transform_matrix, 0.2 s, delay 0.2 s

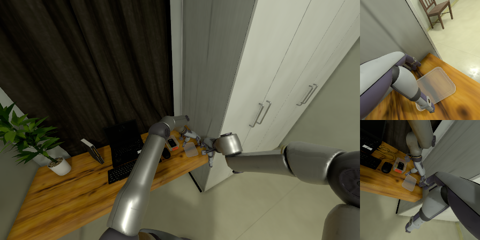R 492 80 240, 0 0 -100, 83 56 0, 106, tips 16 -12 136, 28 115 137, 5 116 138, -18 116 134. L 677 234 60, 0 -1 -100, -62 79 0, 106, tips 17 12 136, 28 -115 137, 6 -116 138, -18 -116 134. Camera 48 37 803, 72 34 -61, 43 -90 0
right matrix: -0.561 0.828 0.000 0.492 0.828 0.561 0.000 0.080 0.000 0.000 -1.000 0.240; gripper: 0.106; thumb: 0.016 -0.012 0.136; index: 0.028 0.115 0.137; middle: 0.005 0.116 0.138; ring: -0.018 0.116 0.134
left matrix: -0.785 -0.619 -0.003 0.677 -0.619 0.785 -0.006 0.234 0.006 -0.003 -1.000 0.060; gripper: 0.106; thumb: 0.017 0.012 0.136; index: 0.028 -0.115 0.137; middle: 0.006 -0.116 0.138; ring: -0.018 -0.116 0.134

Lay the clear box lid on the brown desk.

left matrix: -0.786 -0.618 -0.004 0.678 -0.618 0.786 -0.005 0.233 0.006 -0.002 -1.000 0.113; middle: 0.005 -0.117 0.138; ring: -0.017 -0.116 0.134
